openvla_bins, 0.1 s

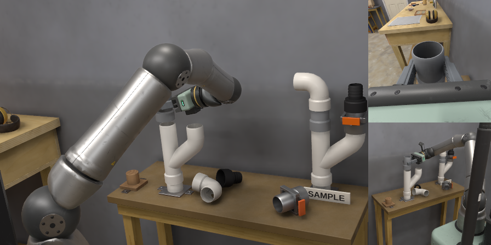R -63 -55 1466, -82 15 56, 49 -31 81, 49. Base. Camera 1431, -11 -95 -30

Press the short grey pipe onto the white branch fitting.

129 129 128 128 128 128 90 128 128 128
